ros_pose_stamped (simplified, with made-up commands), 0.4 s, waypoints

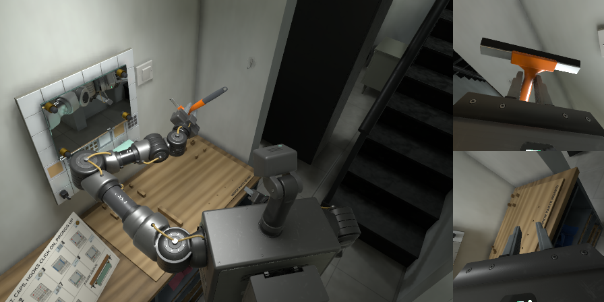R 477 -134 134, 88 24 -42, -8 -79 -61, 30. L 666 118 474, 91 -41 2, 28 65 71, 24. Base. Camera -393 324 1315, 67 -24 -70, -23 -97 12
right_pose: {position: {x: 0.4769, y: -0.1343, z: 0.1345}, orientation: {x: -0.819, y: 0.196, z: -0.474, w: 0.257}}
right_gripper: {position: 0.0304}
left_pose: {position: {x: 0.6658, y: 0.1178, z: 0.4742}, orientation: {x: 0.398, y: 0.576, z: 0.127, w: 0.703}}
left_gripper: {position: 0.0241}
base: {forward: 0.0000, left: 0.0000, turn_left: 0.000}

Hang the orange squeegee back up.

right_pose: {position: {x: 0.4771, y: -0.1344, z: 0.1343}, orientation: {x: -0.819, y: 0.196, z: -0.474, w: 0.257}}
left_pose: {position: {x: 0.7141, y: 0.0115, z: 0.4383}, orientation: {x: 0.337, y: 0.619, z: -0.093, w: 0.703}}
left_gripper: {position: 0.0119}
base: {forward: -0.0001, left: 0.0000, turn_left: 0.000}
